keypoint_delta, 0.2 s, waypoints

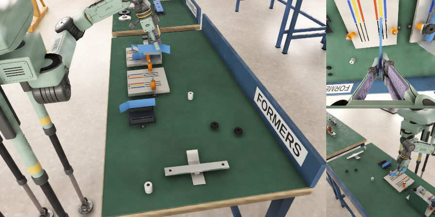R -47 508 1099, 29 96 0, -1 0 100, 3. Base. Camera 687, -2 63 78, 100 4 0

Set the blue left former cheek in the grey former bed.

R495499509494500487503500477 B500500500
